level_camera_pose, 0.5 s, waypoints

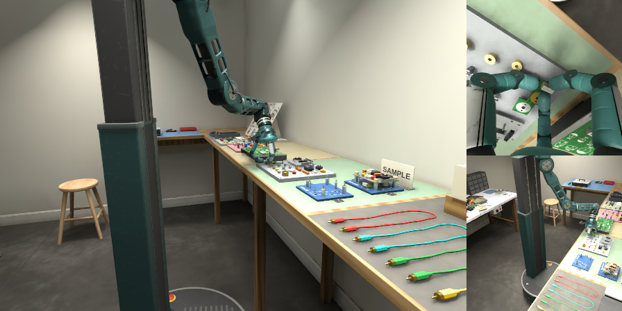R 135 267 1126, 0 100 0, -31 0 95, 17, tips 0 -17 136, 14 8 136, -14 8 136. Base. Camera 277, 0 20 98, 100 2 0
R534567531500600500469500595017t500500500i500500500m500500500 B500500500

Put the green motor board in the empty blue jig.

R534567531500600500469500595000t500507498i493496497m507496497
